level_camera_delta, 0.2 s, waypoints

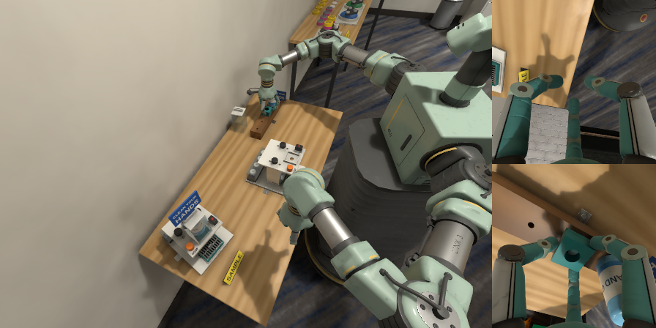R 55 807 988, 0 100 0, 45 0 90, 52, tips 0 -33 146, 30 17 146, -30 17 147. L 96 685 270, 0 100 0, 95 0 31, 35, tips 0 26 146, 22 -13 146, -22 -13 146. Base. Camera 884, -6 79 61, 100 7 0

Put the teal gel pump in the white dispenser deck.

R500501500500500500494t500505500i495497499m506497499 L500500500500500500501i500500500m500500500 B500500500
